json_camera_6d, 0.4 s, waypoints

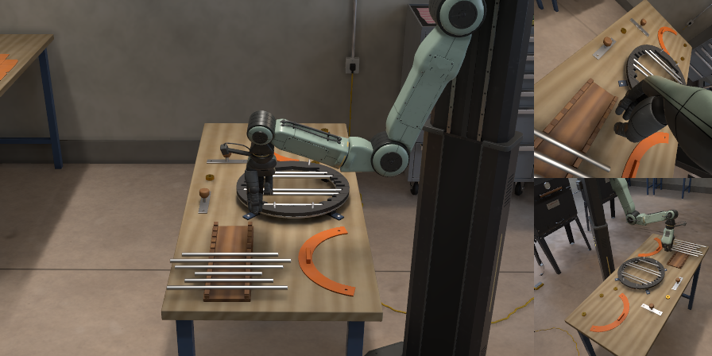R -33 80 2106, 0 99 14, 1 -14 99, 15, tips 19 39 148, 31 74 150, 8 73 150, -13 49 80. Base. Camera 1140, 0 -89 -45
{"arm": {"position": [-0.033, 0.080, 2.106], "rotation": [-1.000, -0.002, 0.009, 0.009, -0.142, 0.990], "gripper": 0.015, "thumb": [0.019, 0.039, 0.148], "index": [0.031, 0.074, 0.150], "middle": [0.008, 0.073, 0.150], "ring": [-0.013, 0.049, 0.080]}, "base": [0.000, 0.000, 0.000]}

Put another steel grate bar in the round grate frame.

{"arm": {"position": [-0.094, 0.136, 2.032], "rotation": [-1.000, -0.005, 0.009, 0.010, -0.240, 0.971], "gripper": 0.014, "thumb": [0.019, 0.040, 0.148], "index": [0.031, 0.074, 0.150], "middle": [0.008, 0.073, 0.150], "ring": [-0.013, 0.049, 0.080]}, "base": [0.000, 0.000, 0.000]}
